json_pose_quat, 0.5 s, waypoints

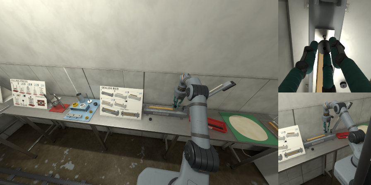R 678 -87 119, 0 0 -100, -67 -74 0, 28. Camera 25 180 777, 77 10 -63, 13 -99 0
{"arm": {"position": [0.678, -0.087, 0.119], "rotation": [0.000, -0.932, 0.362, 0.002], "gripper": 0.028}}

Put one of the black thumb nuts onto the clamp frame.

{"arm": {"position": [0.677, -0.096, 0.111], "gripper": 0.022}}
